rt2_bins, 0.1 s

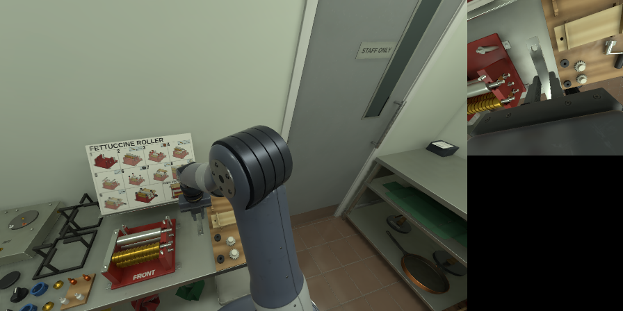R 444 167 158, 0 0 -100, 1 -100 0, 19. Base. Camera 25 132 749, 78 -20 -59, -25 -97 0

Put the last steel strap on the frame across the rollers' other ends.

0 123 149 132 128 128 128 231 128 128 128
